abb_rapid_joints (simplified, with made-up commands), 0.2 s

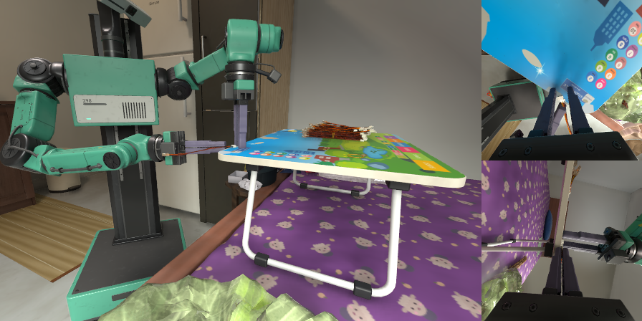R joints 32 7 -60 86 -141 4 -102, 447 257 742, 51 86 6, -10 -1 99, 2. L joints -38 125 29 85 -61 79 99, 456 303 752, 0 0 -100, 100 -6 0, 22. Torso joints 493. Camera 962 119 835, -91 33 -23, 34 94 0
T_ROB_R: MoveAbsJ [32.3,6.9,-59.6,86.1,-141.5,3.8,-102.2], v10, fine, tool0;
T_ROB_R: g_MoveTo 2.0;
T_ROB_L: MoveAbsJ [-38.0,125.2,29.1,85.2,-61.4,79.2,99.1], v10, fine, tool0;
T_ROB_L: g_MoveTo 22.3;
Set_torso [493.0];

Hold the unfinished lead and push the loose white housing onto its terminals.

T_ROB_R: MoveAbsJ [32.1,7.3,-59.6,86.6,-141.4,3.9,-102.2], v20, fine, tool0;
T_ROB_R: g_MoveTo 0.0;
T_ROB_L: MoveAbsJ [-37.3,124.7,28.9,86.0,-61.7,79.4,99.4], v20, fine, tool0;
